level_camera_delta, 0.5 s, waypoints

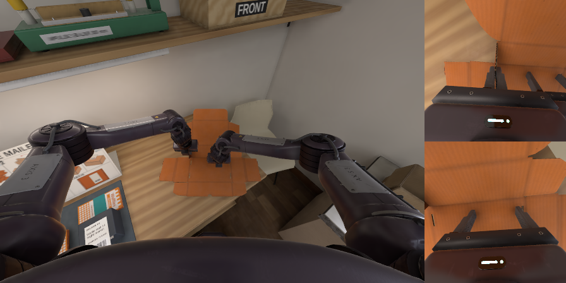R 34 691 406, 1 93 38, 100 0 -2, 90. L -124 634 428, 1 97 25, 100 0 -2, 3. Base. Head 0 52. Camera 709, 0 78 62, 100 0 0

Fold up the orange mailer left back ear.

R501508500500501500501 L498551466503500501501 B500500500
